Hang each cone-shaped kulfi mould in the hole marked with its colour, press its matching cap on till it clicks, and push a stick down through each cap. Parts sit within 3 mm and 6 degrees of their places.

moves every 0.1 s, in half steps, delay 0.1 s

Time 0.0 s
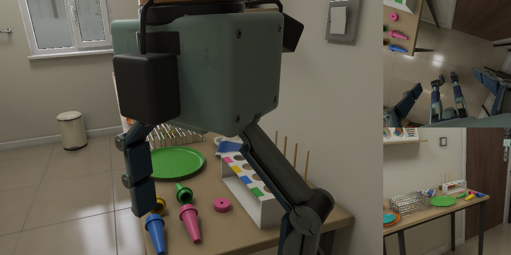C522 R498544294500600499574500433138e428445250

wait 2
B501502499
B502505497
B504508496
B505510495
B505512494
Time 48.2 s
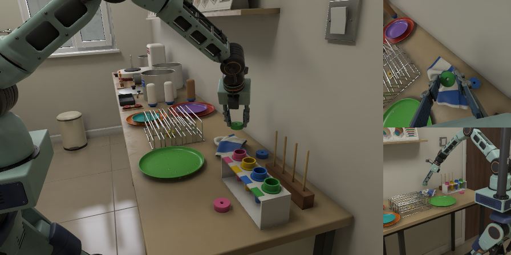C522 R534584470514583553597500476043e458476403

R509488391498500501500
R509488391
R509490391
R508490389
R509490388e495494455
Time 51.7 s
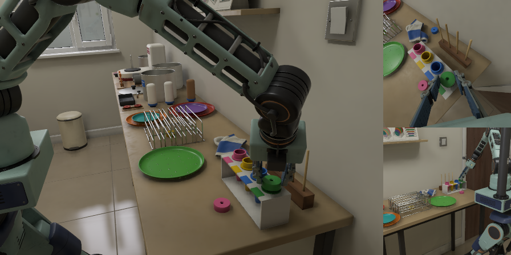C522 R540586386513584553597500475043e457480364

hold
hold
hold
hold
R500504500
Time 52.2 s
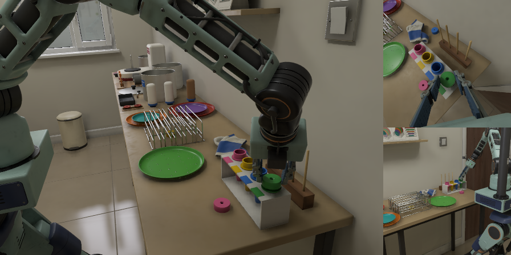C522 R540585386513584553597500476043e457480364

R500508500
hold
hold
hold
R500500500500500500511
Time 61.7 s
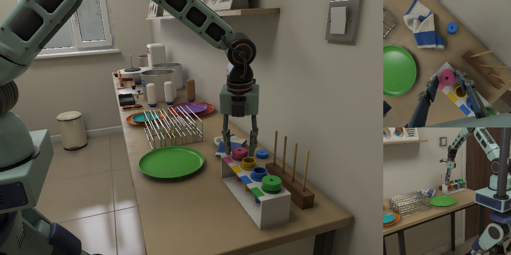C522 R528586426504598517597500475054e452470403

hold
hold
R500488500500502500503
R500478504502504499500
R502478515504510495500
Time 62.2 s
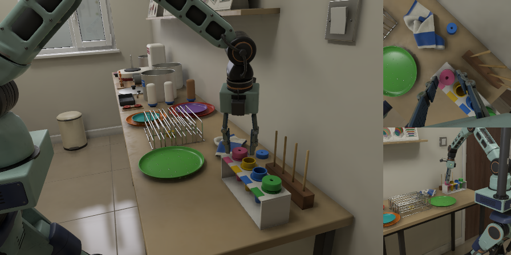C522 R528584427505598517596500474057e451469403

R508490530508518493500
R524504553509526492500
R537518571512530493500
R548532579514530492500
R554538577516530491500
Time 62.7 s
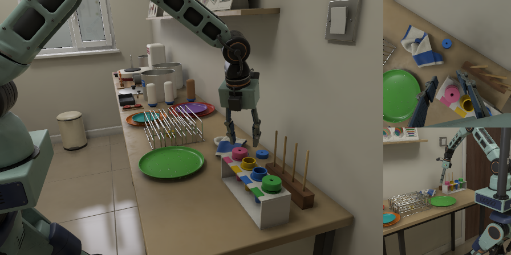C522 R536586442517596524587497452057e453472408

R556542576516528491500
R553542571516526491500
R546538559512522493500
R538532545511518496500
R526522529509512495500
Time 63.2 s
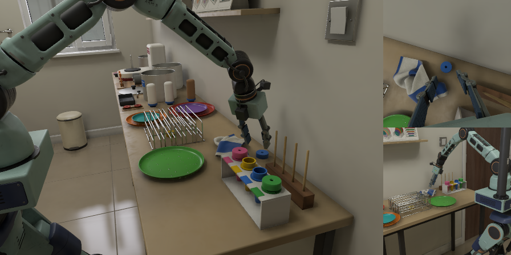C522 R549597459528591530574499433057e460484416

R514512517505506497500
R505504509503504498500
hold
hold
R500500500
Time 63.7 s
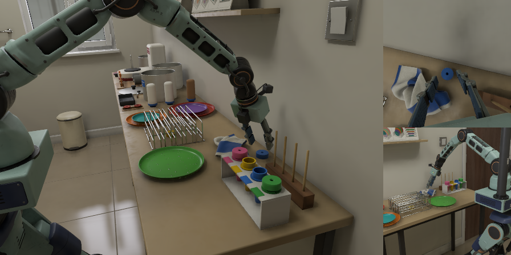C522 R551598461531590531572500430057e461486417

hold
hold
R506516506
R509534511500498500500
R511542515
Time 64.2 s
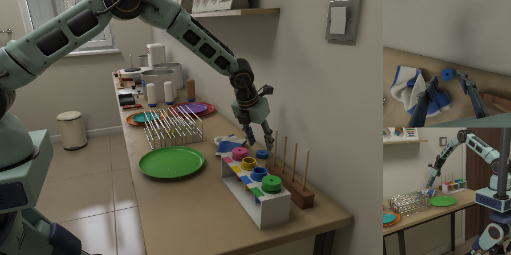C522 R552602463530590531572500431057e463489418

R512536514
R510526510
R506518506
hold
hold
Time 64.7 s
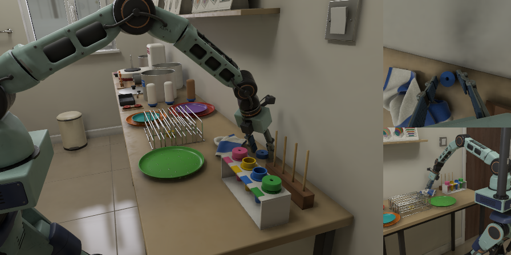C522 R554609465530590532572500431057e465495419

hold
hold
R500500500500500500460
R500500500500500500460
R500500500500500500460
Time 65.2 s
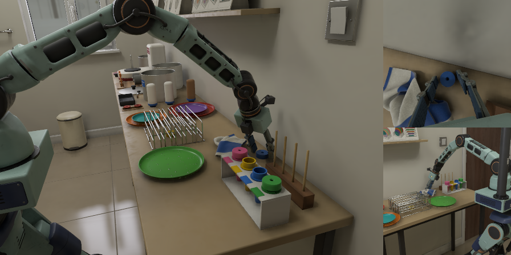C522 R554608465530590532572500431049e465495419

R500500500500500500460
R500500500500500500490
R500500500500500500490
R500500500500500500490
hold
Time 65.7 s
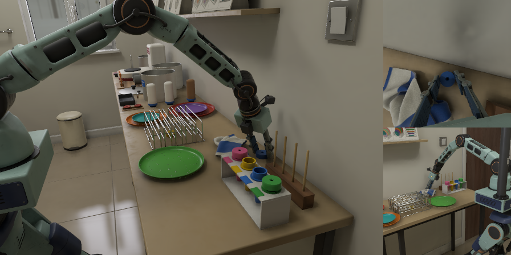C522 R554608465530590532572500431043e465495419

hold
hold
hold
R498486497
R495470491500498500500
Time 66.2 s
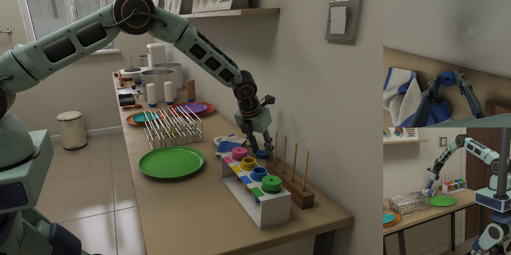C522 R554607465530590532572500431043e465494419

R485454478498492501500e486462487
R476448463498488501500
R467438447498484501500
R461436432499482503500
R459436425499480503500
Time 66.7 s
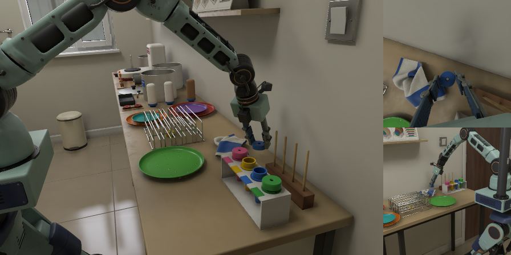C522 R547592453527590534580499440043e459479409

R462440418499480503500
R467446411499478503500
R473454405499478503500
R483468399499478503500
R490478395500478500500
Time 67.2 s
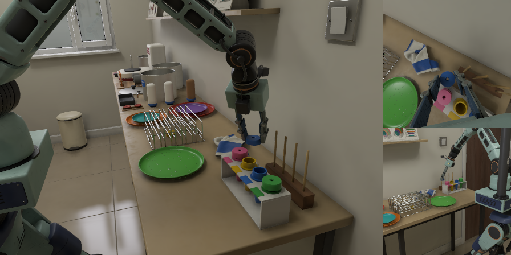C522 R538579429519591538590499457043e452468391

R493490393500478500500e499502443
R493496396501480502500e505508449
R496502412501482502500e506512455
R498504432502486499500e507512464
R498504453500490500500
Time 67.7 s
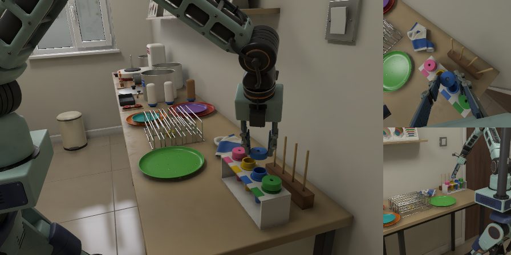C522 R536577403512590542596500473043e453470377

R498500473
R500502488500498500500
hold
R500500500
hold
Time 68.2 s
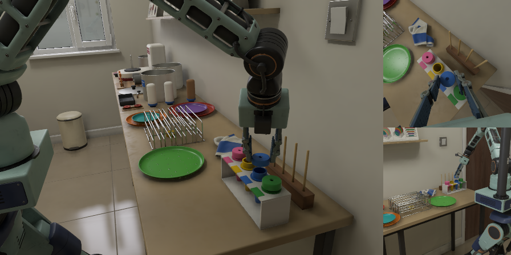C522 R536578400510590543597500476043e453471375

hold
hold
R500514500
R497526499
R497528499
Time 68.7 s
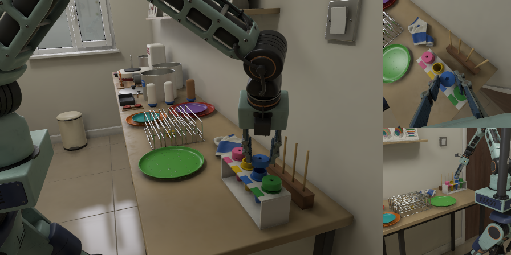C522 R536580400510590543597500476043e454472375

R500524500
R500522500
R500522500
R500520500
R500518500
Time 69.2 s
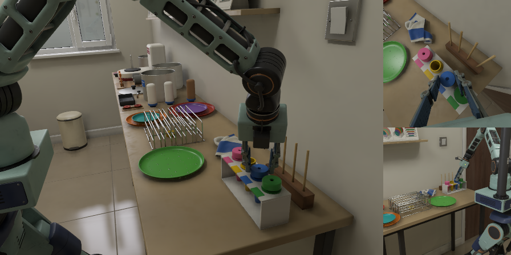C522 R536586400511590543597500476043e456474374

R500520500
R500516500
R500508500
R500502500
R500496500
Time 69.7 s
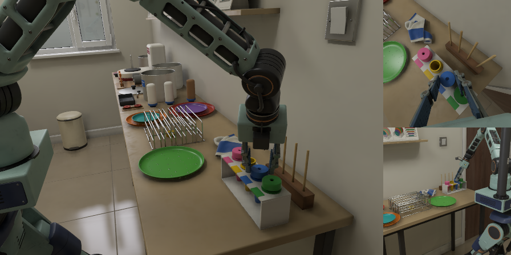C522 R536586400511590543597500476043e456474374

R500492500
hold
hold
hold
hold
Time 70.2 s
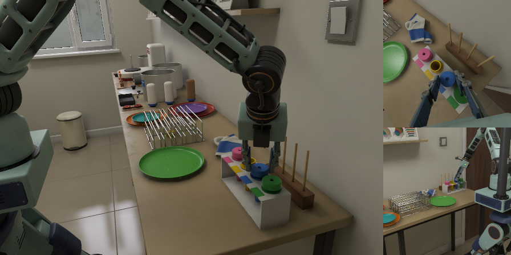C522 R536585400510590542597500476043e455474374

hold
R500504500
R500506500
R500506500
hold
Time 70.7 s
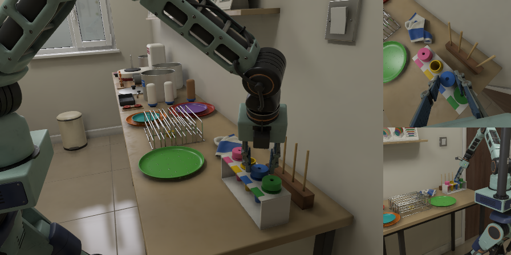C522 R536586400510590542597500476043e456474374

hold
R500500500500500500511
hold
hold
hold
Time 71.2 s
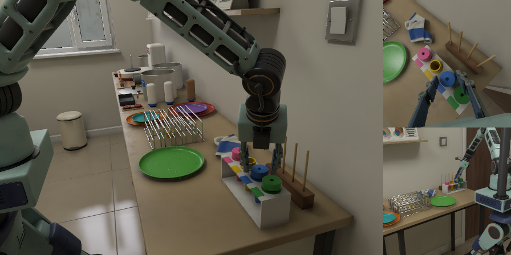C522 R536586400511590543597500476054e456474374

hold
hold
R501486502
R504470507497498499500
R513456518496492500500
